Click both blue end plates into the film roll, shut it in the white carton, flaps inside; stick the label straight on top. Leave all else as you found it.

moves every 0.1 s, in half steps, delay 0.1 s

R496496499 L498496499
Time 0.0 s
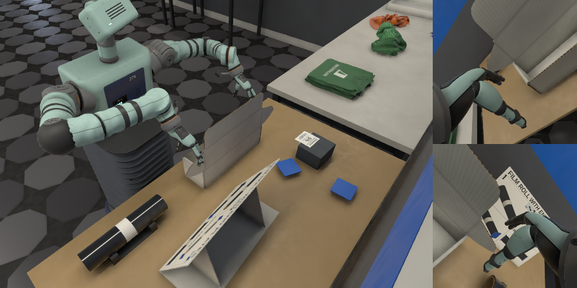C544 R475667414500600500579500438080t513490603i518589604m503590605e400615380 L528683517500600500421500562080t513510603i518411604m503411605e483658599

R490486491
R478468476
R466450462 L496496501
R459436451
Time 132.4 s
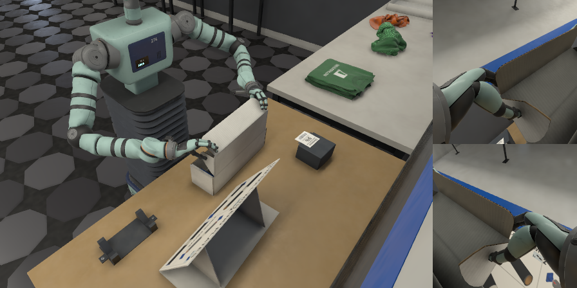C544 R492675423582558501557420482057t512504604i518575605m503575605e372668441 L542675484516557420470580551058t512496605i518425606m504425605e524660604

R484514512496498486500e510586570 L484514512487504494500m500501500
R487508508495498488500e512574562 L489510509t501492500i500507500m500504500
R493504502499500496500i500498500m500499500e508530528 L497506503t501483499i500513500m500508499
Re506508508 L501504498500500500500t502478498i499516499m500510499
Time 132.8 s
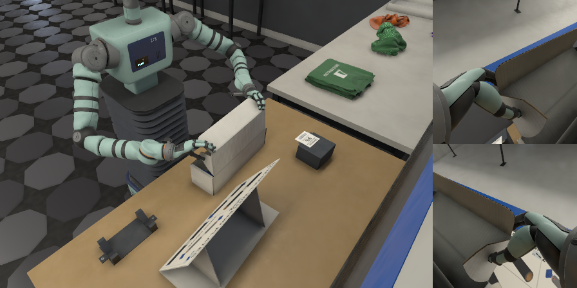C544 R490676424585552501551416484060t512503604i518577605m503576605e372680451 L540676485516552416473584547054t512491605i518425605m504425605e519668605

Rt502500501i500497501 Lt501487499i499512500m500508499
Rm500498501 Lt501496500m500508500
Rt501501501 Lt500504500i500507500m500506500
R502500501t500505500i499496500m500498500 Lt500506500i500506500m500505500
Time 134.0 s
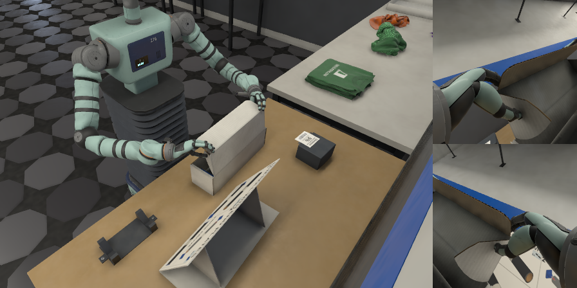C544 R490676424586551501551415484036t513521603i518570605m504571605e373680451 L540677485498548412473584547063t512499604i518424605m504424605e503686598

Rt500492501i499497500m500498500 Lt501501500
Lt501499500
Rt501496501i499497500 Lt501493500i500504500m500502500
R495510503500494494500t501496500i500498500m500498500 L494504505495502496500t501494500i500503500
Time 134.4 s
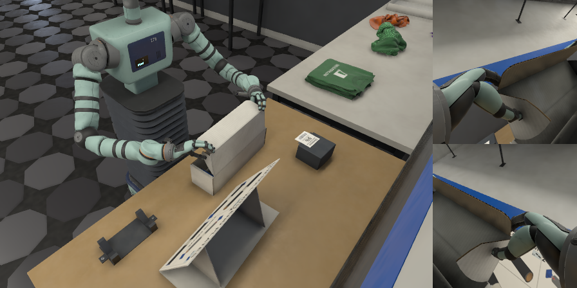C544 R490676424586551501551415484045t512514604i518571605m504572605e373680451 L540677485498548412473584547062t512499604i518424605m504424605e503686598

R487516508498486485500m500497500 L486512510487504490500t500497500i500501500m500501500
R482520511496486480500t501491500i500502500m500502500 L483516514482502484500t500503500i500498500m500498500
R484522512494490479500t501494500i499498500m500497500 L483518516484498484500t500502500i500501500m500501500
R484522512488496484500t501490500i499503500m500502500 L481518513489494482500t501507500i499497500m500497500
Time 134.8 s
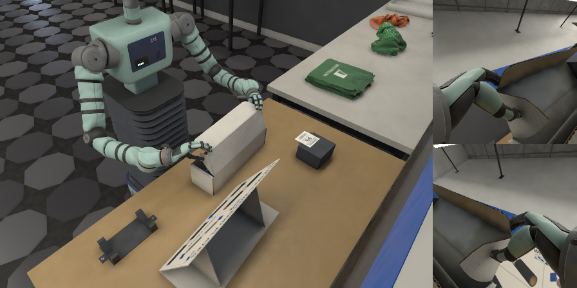C544 R486679426592539508540409491057t512507604i518576605m504577605e377690463 L537680488501538408483591538065t512498604i518421605m503420605e491694594

R484522512485500487500t501494500i499499500m499497500 L483518514492492479500t501504500i499501500m500501500
R485520508479498493500t501490500i499504500m499503500 L488516513498494474500t501507500i499497500m500497500
R487512500472496502500t501489499i499505500m500503500 L495510511505498470500t501506500i500498501
R490508497469494507500t502490499 L499508510512500468500
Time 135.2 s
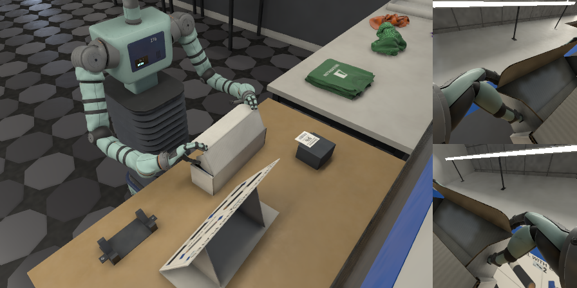C544 R483682428594535504535406507073t512497604i518582605m503583605e377692466 L535683490512535407499593535077t512505604i517415605m503415605e485697594

R490506497468492509500i499502501 L501506511514502469500t501502500
R492502500479494506500t501498500i500499501 L500502508509502478500t501495501i500506501
R496500501491498503500t500504501i500497501m501497501 Lt500483503i500514503m501507501
Rt499506501i500496501 Lt500474502i500519503m501510501
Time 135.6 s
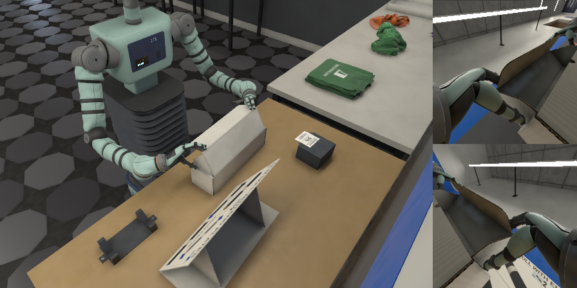C544 R482683427592539501538410523080t514492604i517586605m503585605e375689462 L535684492517539409514590541075t513502605i517414605m503415605e488696597

Ri500496501m501496501 L499500502t500484501i500514502m501507500
Ri500495501 Lt500498500i500508501m500503500
Rm500496500 Lt500510499i500503500m500499500
Ri500495501
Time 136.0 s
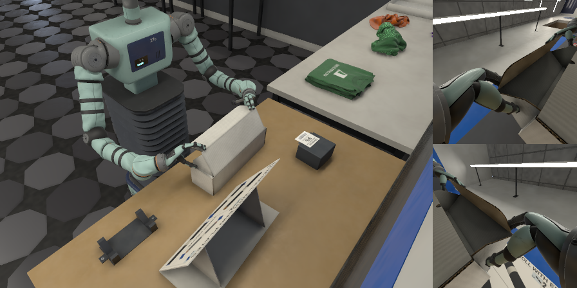C544 R481683427592539501538410524073t513497604i517584605m504583605e375689462 L535683492517539409515590541061t512491607i517417605m503418605e488696597

Li500504501
Lt501503500m500502500
L503490503502498501500t501502500m500502500
Ri501495500 L511466512499494504500t500504499i500503501m501500500
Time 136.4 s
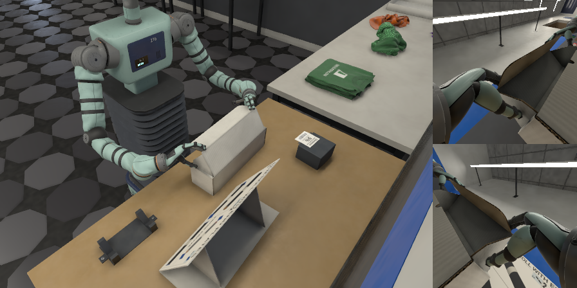C544 R482683427592539501538410524073t513497604i517584605m503582605e375689462 L535683492517539410514590542068t513498606i518417605m503417605e489695598

Ri501494500 L516454516495488511500t500508499i500499500m500497500e500500508
Ri501493501m500496501 L511462512490480518500t500509498i500495499
L506472506487474521500
L505476504485474522500m500499500
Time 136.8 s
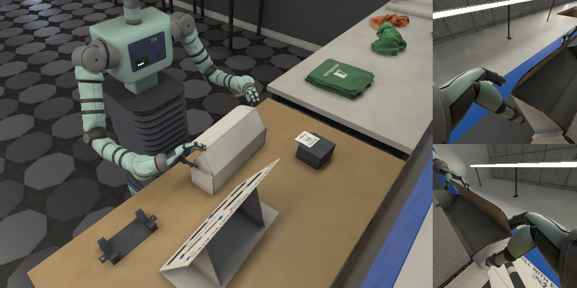C544 R482683427592539501538410524073t513497604i518583605m503582605e375689462 L538675495525536410497593537079t513506604i518415605m503415605e486697599

Ri500493501m500496500 L506480502485472522500t500501500
L506480500487472523500
Ri500492501 L506478502485474522500e544478535
L505478504485472522500e546476527
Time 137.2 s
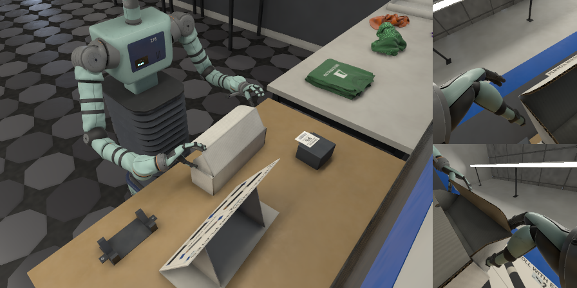C544 R482683427592539501538410524073t513497604i518583605m503582605e375689462 L540671495537532413474594523080t513507604i518414605m503414605e488695603

L506480502487472523500e525488501
L503480497490472524500e504500480
Ri500492502 L500478494494474525500t500494500i500506500m500505500
Rm501496500 L499478491497476529500t500489500i500512500m500510500
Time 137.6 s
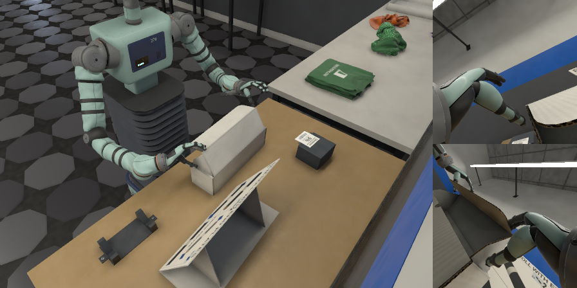C544 R482683427592539501538410524072t513497604i518583605m503582605e375689462 L542667495549533419453588508078t513506605i518416605m503415605e491694600

L494478486504480528500t500492500i500507500m500503500
L488482479514490529500t500493501i500504501m500502500
L481486473523500528500t500499500i500502500m500501500
Ri500491501 L476492469526508523500t500497500i500503500m500505500
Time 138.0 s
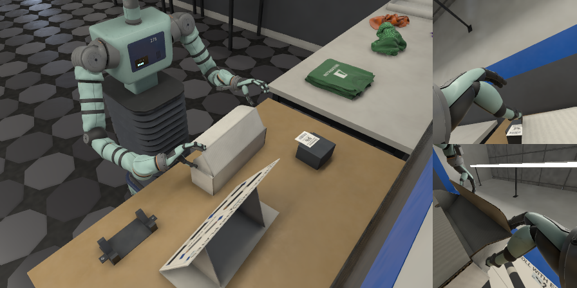C544 R482683427592539501537410524072t513497604i518582605m504582605e375689462 L539664491546551427435575511062t513497605i518424606m503421605e493693590

L476494469529514522500e537476461
L476494469529516522500t500500499m500501500e538472458
Rm500497500 L476494469529514522500t500489500i500508500m500504500e530474451
L478492470529514522500t500499500i500501500m500502500
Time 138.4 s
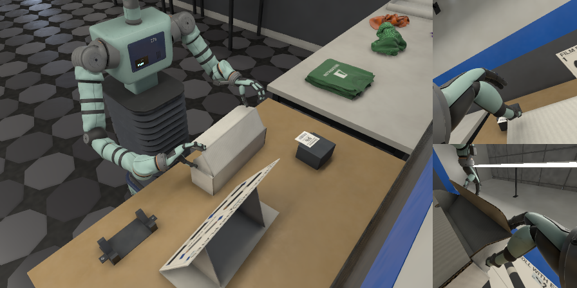C544 R482683427592539501537410524072t513497604i518582605m504581605e375689462 L534664484529572437426559533055t513494604i518428606m503424605e500688581

L478494470529516522500t500501500i500499500
L476494469529516520500
L476494469529516520500
L477494468529514522500
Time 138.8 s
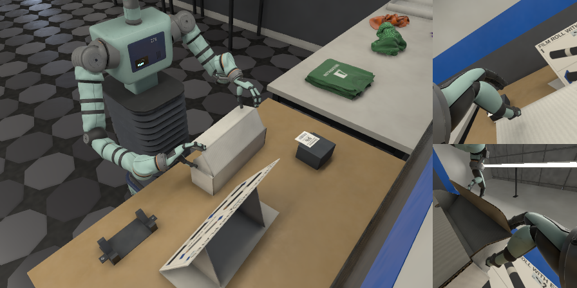C544 R482683427592539501537410524072t513497604i518582605m504581605e375689462 L528664477510588453424537553055t513494605i518427606m503426605e503682567

L477494468529514522500
Ri500491501 L477496468529514520500e506458439
L473500466525516520500e518450455
L469506465519518525500e515458465
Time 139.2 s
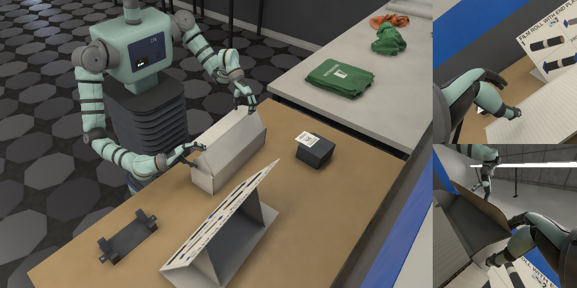C544 R482683427592539501537410524072t513497604i518582605m504582605e375689462 L522664470491596473427512567055t513495604i518427606m503426605e504673554

L467516471507520525500
L463528476490520524500
R500502500 L469528484483514520500e496520520
Rm500498501 L487514496489506509500
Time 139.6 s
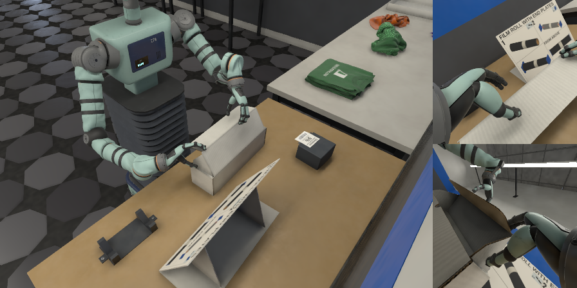C544 R482683427592539501537410524072t513497604i518582605m504582605e375689462 L514670464470592474436501577055t513495604i518427606m503426605e504673554

L497502501
hold
hold
Ri500490501 L498510499500502500500
L498522499498502499500
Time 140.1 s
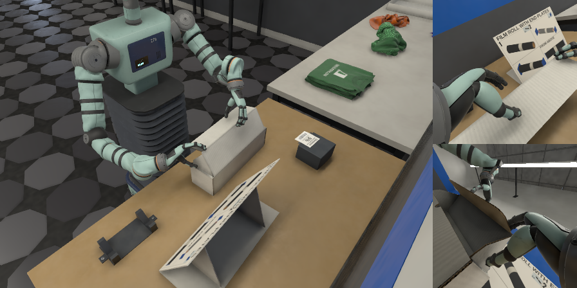C544 R482683427592539501537410524072t513497604i518582605m504582606e375689462 L513671464469591473437502577055t513495604i518427606m503426605e504674555

L498524499497502497500
Rt500498500i500493502m499500500 L498524499495502496500
R497502497t500497500i499494502m499501500 L500524500494502494500
R495500494i499495502m500502500 L500526500492500491500
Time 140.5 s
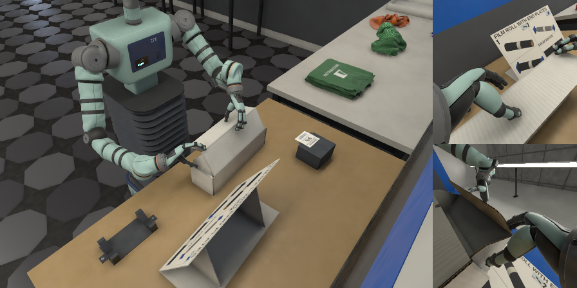C544 R482683427592539501538410524073t513496604i518581606m503582606e375689462 L513676464471591471438505578056t513495604i518427606m503426605e502678558

R492484491i499496501 L500524500t499500500
R490468486 L503524499
R491466481501502509500i500502499m500501499 L503522499502500501500
R494472479504502520500i500506499 L503522499t498499500
